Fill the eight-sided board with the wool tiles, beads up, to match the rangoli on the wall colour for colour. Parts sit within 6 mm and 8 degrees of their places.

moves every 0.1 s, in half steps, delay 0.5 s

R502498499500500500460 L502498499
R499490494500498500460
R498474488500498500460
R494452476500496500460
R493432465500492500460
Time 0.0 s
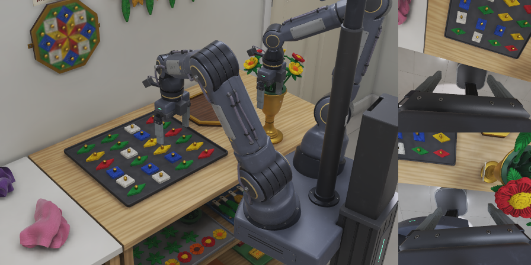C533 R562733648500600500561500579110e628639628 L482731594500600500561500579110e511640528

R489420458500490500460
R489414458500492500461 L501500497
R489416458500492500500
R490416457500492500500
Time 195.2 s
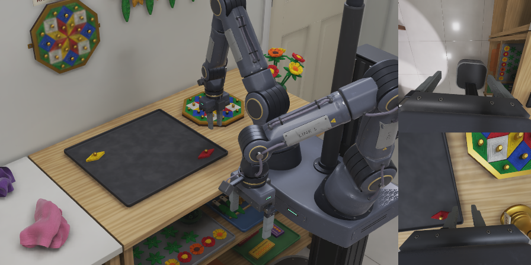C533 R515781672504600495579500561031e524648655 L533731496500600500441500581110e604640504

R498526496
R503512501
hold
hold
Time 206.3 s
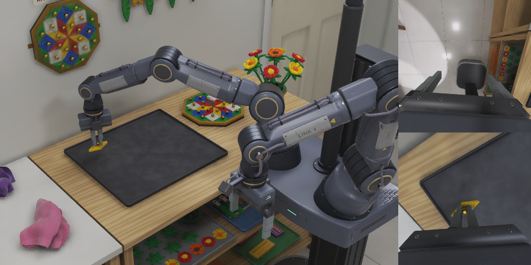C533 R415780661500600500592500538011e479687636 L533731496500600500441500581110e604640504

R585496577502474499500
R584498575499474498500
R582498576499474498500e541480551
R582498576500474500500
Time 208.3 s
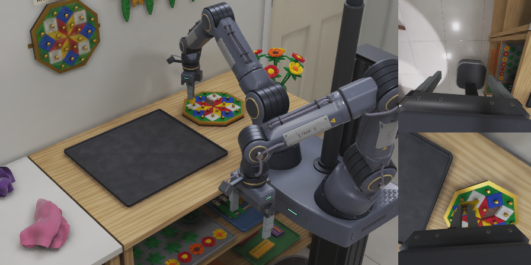C533 R500779739501600500522500598011e520672680 L533731496500600500441500581110e604640504

R515526510
R503518501
R502510499
hold
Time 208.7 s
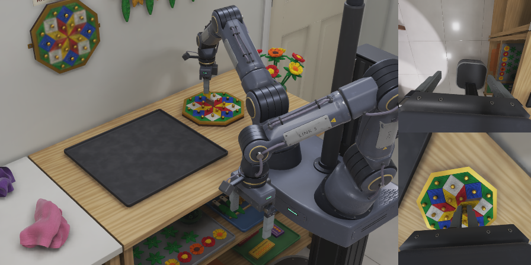C533 R513782751500600500510500599011e527678687 L533731496500600500441500581110e604640504

R500500500
hold
hold
hold
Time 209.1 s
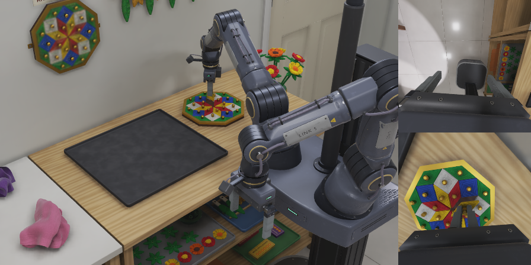C533 R514785751500600500510500599011e528681689 L533731496500600500441500581110e604640504

hold
R501498497
hold
R501498497
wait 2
R502512499500498500500
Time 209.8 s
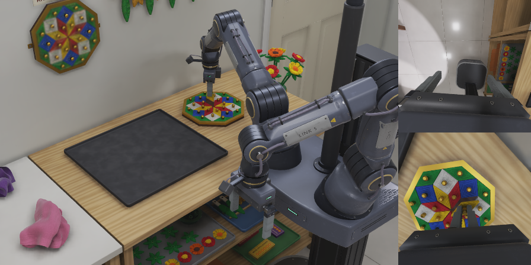C533 R513785751500600500510500599011e527681689 L533731496500600500441500581110e604640504

R501526497
R501528497
R502520499
R502516499
R502516499
hold
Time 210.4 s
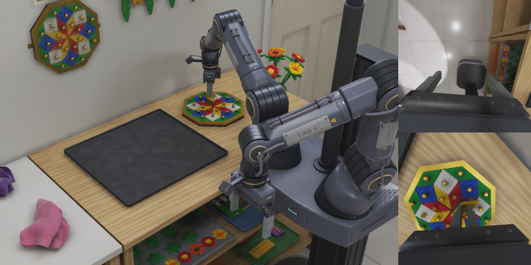C533 R513787751500600500510500600011e527682690 L533731496500600500441500581110e604640504

hold
R502498499
hold
R502498499500500500520
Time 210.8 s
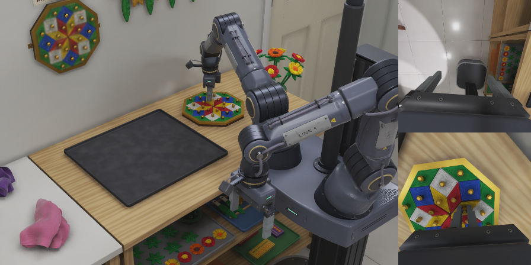C533 R513792751500600500510500600011e527685691 L533731496500600500441500581110e604640504

hold
hold
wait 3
R502496499
R502478499
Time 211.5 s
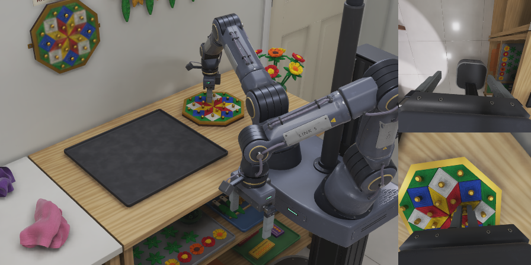C533 R513793751500600500510500600019e527685691 L533731496500600500441500581110e604640504

R502454499
R502424499
R504408498
R503396496
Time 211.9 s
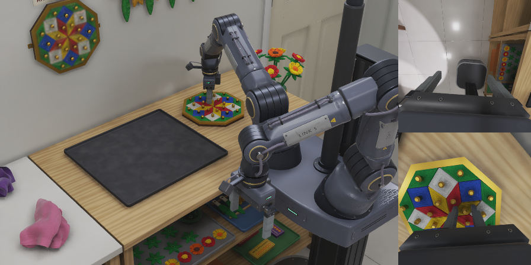C533 R513792751500600500510500600031e527685691 L533731496500600500441500581110e604640504

R503392494
R506402485
R509422479
R512452471
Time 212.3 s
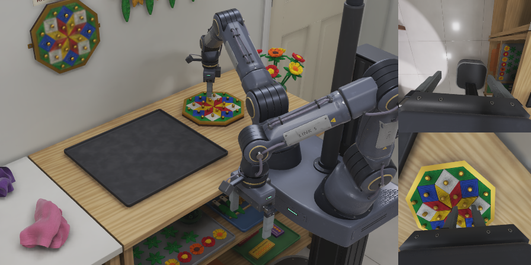C533 R513777751500600500510500600031e528677687 L533731496500600500441500581110e604640504

R513480466
R509496475
hold
hold
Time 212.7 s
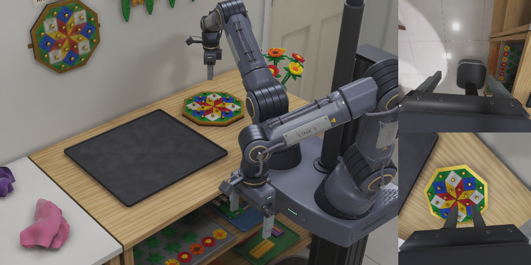C533 R514759748500600500510499600031e529666680 L533731496500600500441500581110e604640504

hold
hold
hold
hold
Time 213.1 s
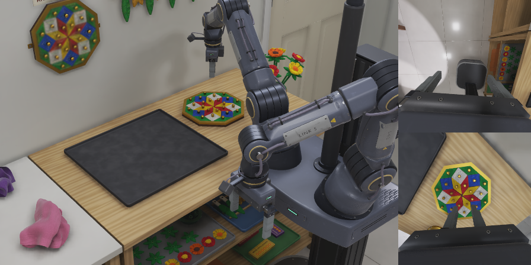C533 R515758744500600500510500600031e530662676 L533731496500600500441500581110e604640504

hold
hold
hold
hold
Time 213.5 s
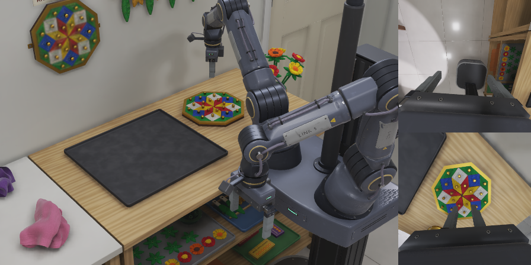C533 R515758744500600500510500600031e530662676 L533731496500600500441500581110e604640504

hold
hold
hold
hold
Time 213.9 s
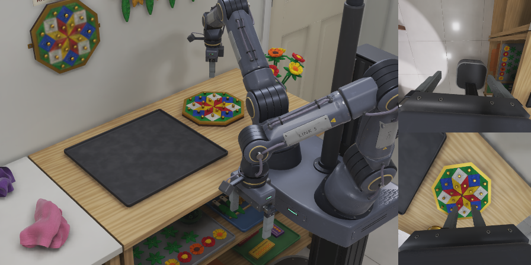C533 R515758744500600500510500600031e530662676 L533731496500600500441500581110e604640504

done
